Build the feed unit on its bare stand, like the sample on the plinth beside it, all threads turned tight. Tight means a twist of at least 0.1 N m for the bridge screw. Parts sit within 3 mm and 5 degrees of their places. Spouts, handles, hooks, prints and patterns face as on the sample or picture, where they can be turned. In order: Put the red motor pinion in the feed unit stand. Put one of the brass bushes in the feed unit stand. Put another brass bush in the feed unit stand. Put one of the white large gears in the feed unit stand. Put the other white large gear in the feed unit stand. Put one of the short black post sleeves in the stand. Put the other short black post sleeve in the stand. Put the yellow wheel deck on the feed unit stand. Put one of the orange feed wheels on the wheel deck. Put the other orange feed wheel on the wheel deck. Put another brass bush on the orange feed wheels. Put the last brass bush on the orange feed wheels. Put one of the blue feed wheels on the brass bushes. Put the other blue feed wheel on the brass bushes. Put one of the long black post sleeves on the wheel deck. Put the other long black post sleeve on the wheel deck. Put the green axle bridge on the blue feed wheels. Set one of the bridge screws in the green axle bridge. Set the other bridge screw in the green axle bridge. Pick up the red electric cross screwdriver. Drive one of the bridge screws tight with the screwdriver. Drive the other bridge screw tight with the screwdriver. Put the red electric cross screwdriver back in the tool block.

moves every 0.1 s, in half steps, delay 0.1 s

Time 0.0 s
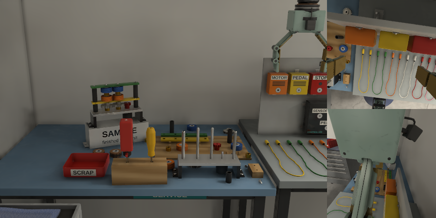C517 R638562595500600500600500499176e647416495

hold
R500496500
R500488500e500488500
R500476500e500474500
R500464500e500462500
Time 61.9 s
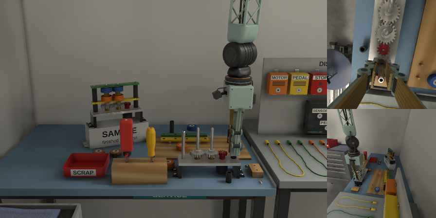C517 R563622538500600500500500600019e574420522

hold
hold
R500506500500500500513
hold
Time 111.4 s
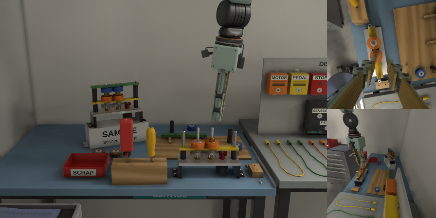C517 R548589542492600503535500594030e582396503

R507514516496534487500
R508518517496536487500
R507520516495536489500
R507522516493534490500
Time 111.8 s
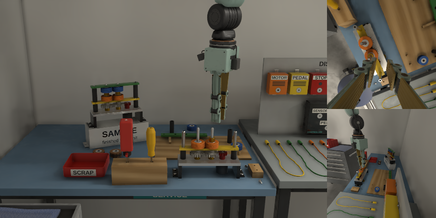C517 R549592546501600500558500581030e578402507

R505524517492534491500
R505526514492534491500
R505526514492534491500
R505530514490534493500
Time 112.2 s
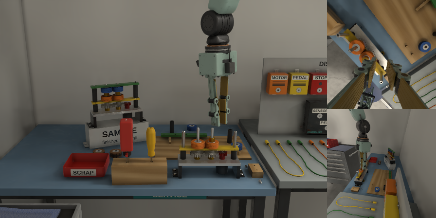C517 R551598549507599492577500564030e576409514

R507532516492534494500
R507536516490534495500
R505536517490534495500
R505542517489534497500
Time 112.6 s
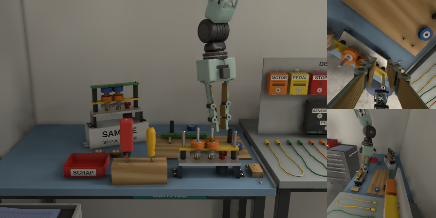C517 R552605553509598482591499541030e576419522

R504546516489534497500
R507552516489536497500
R507560516489534500500
R505570514490530501500
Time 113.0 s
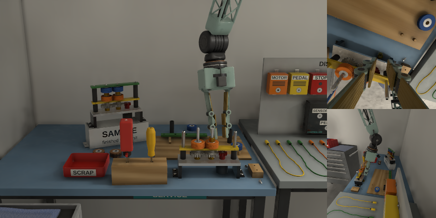C517 R553615556506596471599498516030e578433533

R504576513493526501500
R501562507496516501500
R503540503500508503500
R500518500
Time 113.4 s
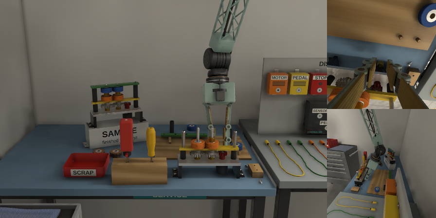C517 R554630558501593464600499500030e579446542

hold
hold
hold
R500512489
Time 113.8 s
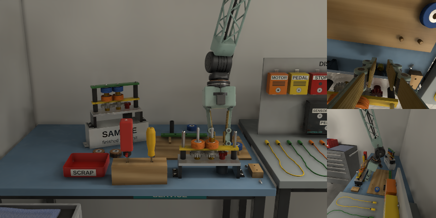C517 R554631558500594466600500500030e579445542

R501524477
R501530472
R501530475
R501524477
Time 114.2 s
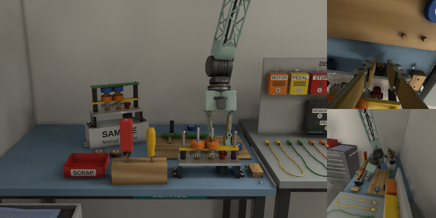C517 R554636554500594466600500500030e576449542

R500518483
R499510490
R500504497
hold
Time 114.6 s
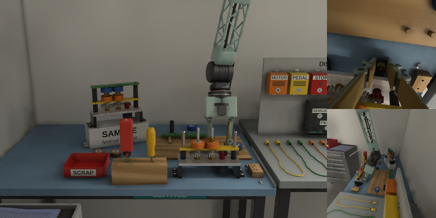C517 R554639551500594466600500500030e575450542

hold
R500500500500500500481
hold
hold
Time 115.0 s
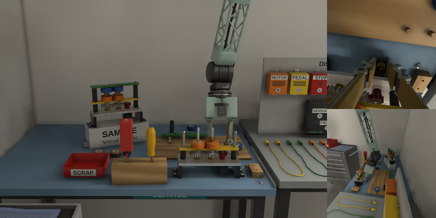C517 R554639550500594466600500500028e575450542

hold
hold
hold
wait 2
R500488511
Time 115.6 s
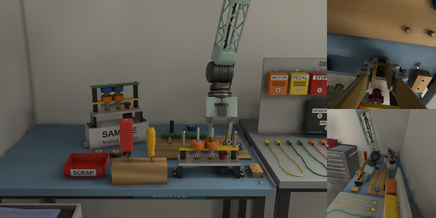C517 R554639550500594466600500500020e575450542

R501476524
R501464533
R501454530
R500434517500498500500
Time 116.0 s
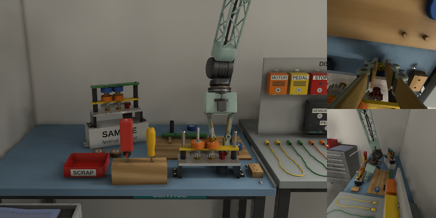C517 R554634556500594466600500500020e579445541

R497414503500494500500
R490400493499486499500
R485400487499476499500
R478412485497466497500
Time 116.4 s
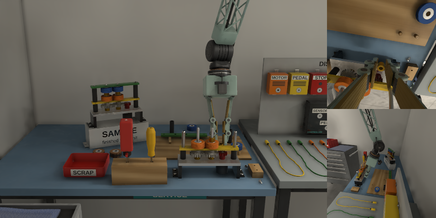C517 R553615556502594467600501507020e580429533

R476428484497462497500
R476448484497462497500
R478458482497462497500
R475466482499462499500
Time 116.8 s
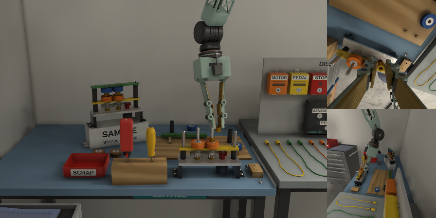C517 R548600553511594469594500534020e574422523

R475468482499462499500
R476472484499462499500
R476478484500462500500
R476482484500464500500
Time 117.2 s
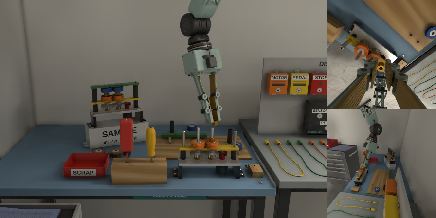C517 R543593549520594473581500559020e568418516

R476482484500464500500
R478484485499462499500
R476488484499462499500
R476492484500464500500
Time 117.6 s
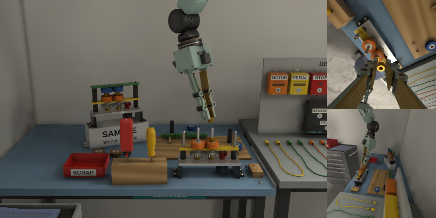C517 R538590546527594479561500579020e562416509

R478492482500464500500
R478494482500462500500
R476496484501462499500
R476500484501464499500
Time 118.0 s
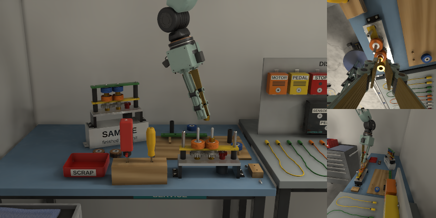C517 R533588542532594488536500593020e556414502

R476504484500464500500
R478508485500464500500
R481512488501468501500
R485516490501478501500
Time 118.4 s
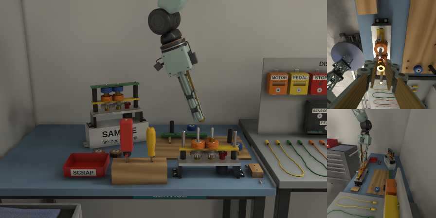C517 R528589539534594497509500600020e551414496

R492518494500486500500
R497512497
R500504497499498501500
hold
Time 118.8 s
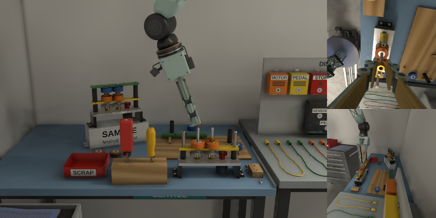C517 R526592538535594501500499600020e549416495

R500500500
hold
hold
R500506500
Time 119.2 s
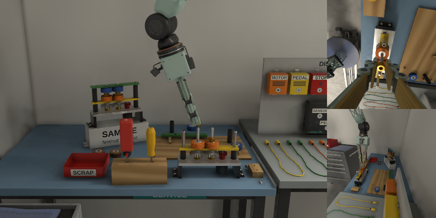C517 R526592538534594500500500600020e549415495

R499514501
R499520501
R500520500
R500530500
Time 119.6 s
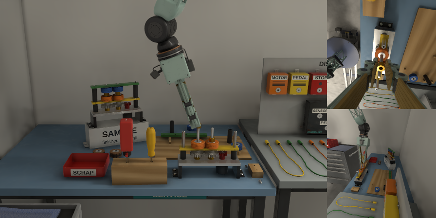C517 R526596538534594500500500600020e548418496

R500540500
R500544500
R500540500
R500530500
